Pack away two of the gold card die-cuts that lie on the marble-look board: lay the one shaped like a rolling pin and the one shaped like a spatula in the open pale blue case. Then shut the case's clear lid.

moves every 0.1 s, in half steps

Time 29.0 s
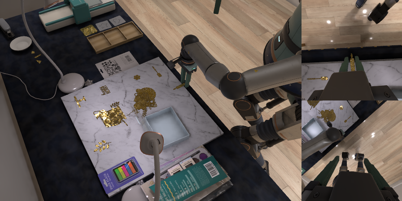C552 R560650473499600500524500597080e607604526 L537739455500600500555500417016e566665391

hold
hold
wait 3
L498480495
L494458485500502500500
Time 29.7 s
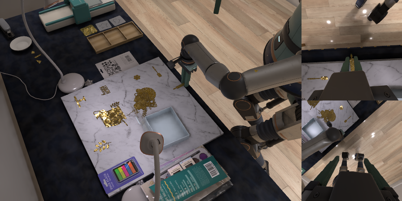C552 R560650473499600500524500597080e607604526 L537738455500600500555500417014e566664390

L487442464500504500500e503464467
L480442442500506500500
L472458423500506500500
L467482412500506500500
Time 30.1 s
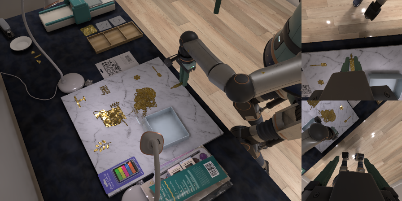C552 R560650473499600500524500597080e607604526 L533726443500600500552500415014e567658381

L463492405500506500500
L463496405
L465498405500504500500
L463500405498506499500e521492463
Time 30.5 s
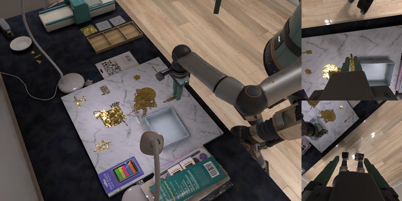C552 R560650473499600500524500597080e607604526 L525725423500600501549501413014e573657369

L462508407498506499500e519496470
L465516412500504500500e517500474
L474520429500504500500
L482516456
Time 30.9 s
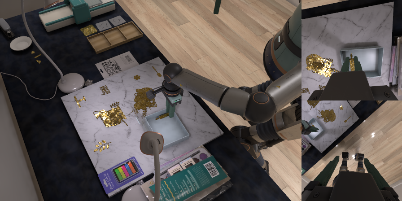C552 R560650473499600500524500597080e607604526 L518728404500600500546500411014e576657364

L491510478499502502500
L496502492
L499500497
hold
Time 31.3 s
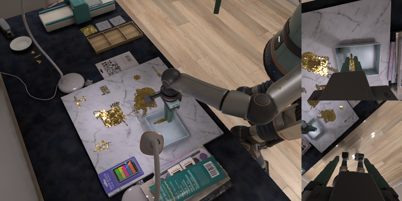C552 R560650473499600500524500597080e607604526 L517729401500600500545500411014e577658363

hold
hold
L502508501500498500500
L504516501
L502528501
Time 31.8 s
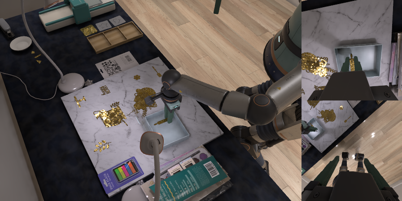C552 R560650473499600500524500597080e607604526 L517731401500600500546500411014e577658363

L502534501
L500530500
L500518500
L500510500500498500500
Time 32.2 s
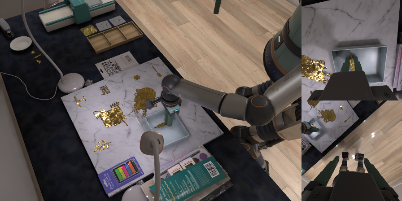C552 R560650473499600500524500597080e607604526 L517737401500600500546500411014e577661364

L500504500500498500507
hold
hold
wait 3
L500498500
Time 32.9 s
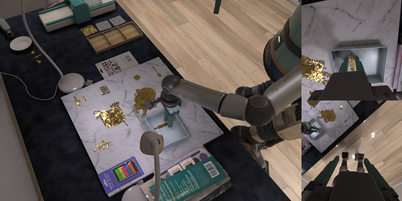C552 R560650473499600500524500597080e607604526 L517737401500600500546500411021e577661364

hold
hold
hold
L500478500
L500452500500500500528
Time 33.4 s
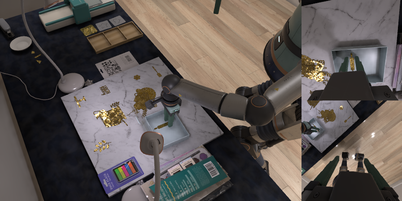C552 R560650473499600500524500597080e607604526 L517735401500600500546500411021e577660364

L497428509
L496420524
L491448556504500501500e478476526
L484480588506500502500
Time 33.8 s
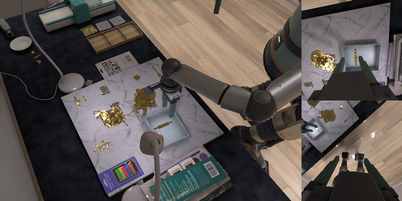C552 R560650473499600500524500597080e607604526 L516721407499600501546502411048e575655366

L482500602506500502500
L482504606508502503500
L482504602507500505500
L482504602507500505500
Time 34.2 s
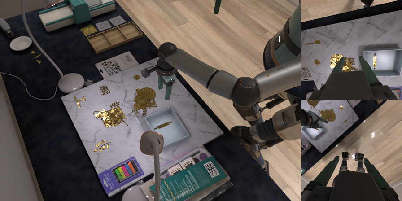C552 R560650473499600500524500597080e607604526 L512721429497600506546507411049e568656379

L480504605507500505500
L480506605507500505500
L482512602507500505500e485506581
L482520600507500505500e490506585
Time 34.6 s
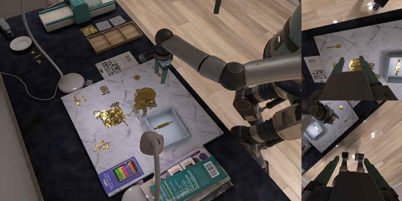C552 R560650473499600500524500597080e607604526 L508723452495599511546512412049e563658397

L482530595507500505500
L483540592508500503500
L488536566506500502500
L493528546505500504500
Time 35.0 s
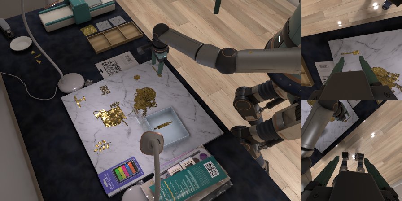C552 R560650473499600500524500597080e607604526 L505730471493599516545517412049e564662416

L495514521
L495506509
hold
hold
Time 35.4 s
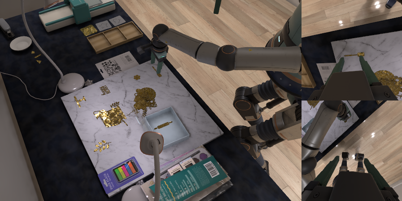C552 R560650473499600500524500597080e607604526 L504732474492598517545519413049e565663420

hold
L500502500
L500508500498498499500
L500512500498496499500
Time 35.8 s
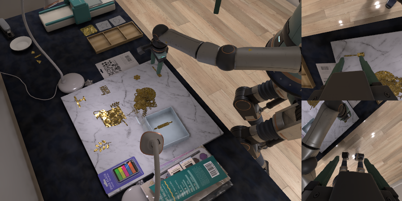C552 R560650473499600500524500597080e607604526 L504734474492598516546518413049e565664420

L502512501498496499500
L500510500
L500508500
L500508500
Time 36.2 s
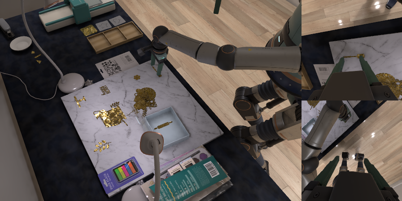C552 R560650473499600500524500597080e607604526 L505736474492598515547517414049e565665421

L500508500
L498510499
L500510500
L500500500
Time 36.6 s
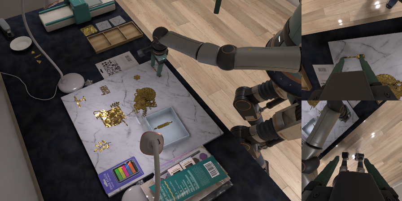C552 R561650473499600500524500597080e607604526 L504737474492598515547517414048e565665422

hold
hold
hold
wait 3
L508506494494500498500
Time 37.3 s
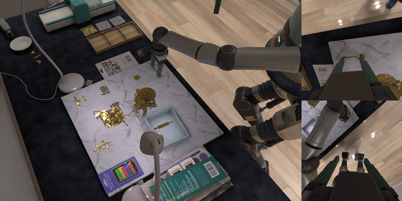C552 R560650473499600500524500597080e607604526 L504737474492598515547517414049e565665422

L517510489489500494500
L524512485486500491500
L528512480484498490500
L528512480484492490500
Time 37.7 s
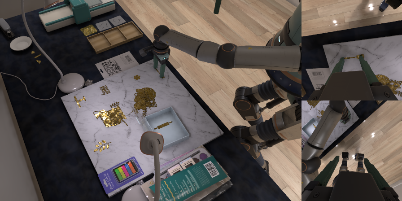C552 R560650473499600500524500597080e607604526 L509737471497600506548507413048e566665424

L524510485488484492500
L517506493493474495500
L511504499499466497500
L508506501501464498500
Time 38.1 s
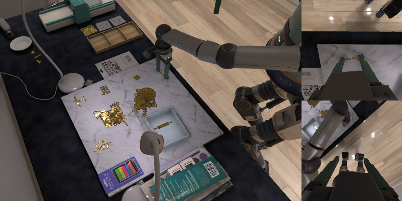C552 R560650473499600500524500597080e607604526 L512738469500600500563500422049e566665423

L508506503500464500500
L507506505500462500500
L507506505501460498500
L507506505503460499500
